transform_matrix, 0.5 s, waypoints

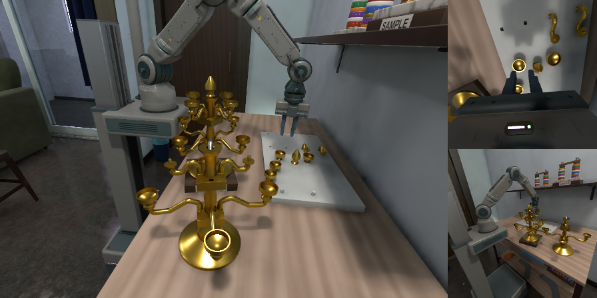R 596 -110 138, 0 5 -100, 99 -13 -1, 25. Base. Camera 439 -885 439, -9 89 -45, 99 12 3
matrix: 0.127 0.992 -0.002 0.596 0.991 -0.127 0.051 -0.110 0.050 -0.009 -0.999 0.138; gripper: 0.025
base: 0.000 0.000 0.000

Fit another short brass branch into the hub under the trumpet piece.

matrix: -0.008 1.000 -0.006 0.697 0.998 0.008 0.059 -0.031 0.059 -0.006 -0.998 0.093
